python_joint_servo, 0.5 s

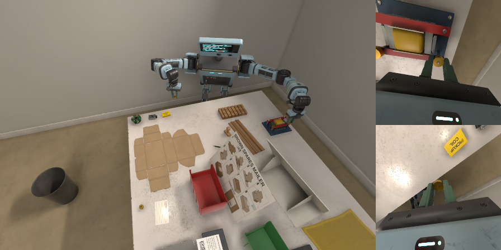R joints 148 58 -94 104 -75 101 -133, 501 -317 157, 1 1 -100, 0 -100 -1, 25. L joints 140 59 -104 52 97 -93 -166, 579 591 77, 0 0 -100, -37 93 0, 24. Torso joints 265. Base. Camera 1603 19 1107, -64 -14 -75, -17 98 -3
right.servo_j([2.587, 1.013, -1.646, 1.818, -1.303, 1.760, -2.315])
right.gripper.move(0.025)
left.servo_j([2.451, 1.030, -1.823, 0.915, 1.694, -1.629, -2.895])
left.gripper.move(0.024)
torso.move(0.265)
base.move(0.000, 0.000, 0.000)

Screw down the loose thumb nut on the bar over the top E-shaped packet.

right.gripper.move(0.000)
left.servo_j([2.450, 1.029, -1.820, 0.914, 1.693, -1.630, -2.862])
left.gripper.move(0.039)
